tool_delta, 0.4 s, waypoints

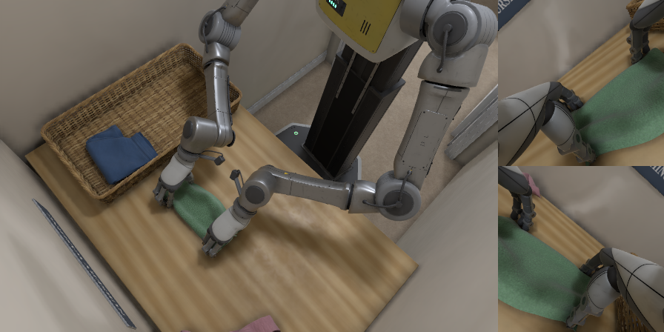R -153 1071 457, -2 100 -1, -69 -2 -72, 89, tips 10 0 136, 24 102 138, 6 108 136, -11 104 131. L -21 1071 321, -2 100 -2, 74 2 67, 86, tips 10 0 135, 25 -101 136, 7 -104 135, -11 -101 131. Base. Camera 1089, 5 89 46, 100 -6 0

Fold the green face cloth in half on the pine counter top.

R499500502499500500508t499494498i500505499m500501500r500500500 L500500501501500500501t499500500i500498500m500500500r500501500 B500500500
